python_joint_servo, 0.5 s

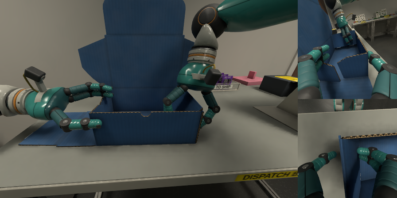R joints 89 47 -84 88 108 -77 -36, 441 -97 883, -26 15 -95, 0 99 16, 50, tips 0 -35 138, 12 29 130, -12 36 141. L joints 31 50 -28 92 138 -58 -13, 444 113 934, 7 -99 -9, -97 -4 -25, 92, tips 0 56 145, 12 -52 147, -12 -54 146. Torso joints 477. Base. Head 0 25. Camera 199 0 1064, 91 0 -42, 0 -100 0
right.servo_j([1.555, 0.821, -1.463, 1.535, 1.883, -1.339, -0.626])
right.gripper.move(0.050)
right.move_thumb(0.000, -0.035, 0.138)
right.move_index(0.012, 0.029, 0.130)
right.move_middle(-0.012, 0.036, 0.141)
left.servo_j([0.536, 0.868, -0.488, 1.597, 2.411, -1.020, -0.226])
left.gripper.move(0.092)
left.move_thumb(0.000, 0.056, 0.145)
left.move_index(0.012, -0.052, 0.147)
left.move_middle(-0.012, -0.054, 0.146)
torso.move(0.477)
base.move(0.000, 0.000, 0.000)
head.move(0.000, 0.436)

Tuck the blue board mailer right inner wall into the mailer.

right.servo_j([1.596, 0.745, -1.508, 1.468, 1.856, -1.431, -0.605])
right.gripper.move(0.042)
right.move_thumb(0.000, -0.032, 0.135)
right.move_index(0.012, 0.024, 0.130)
right.move_middle(-0.012, 0.032, 0.138)
left.servo_j([0.541, 0.862, -0.498, 1.572, 2.417, -1.031, -0.206])
left.gripper.move(0.090)
left.move_thumb(0.000, 0.054, 0.145)
left.move_middle(-0.012, -0.052, 0.147)
head.move(-0.001, 0.436)
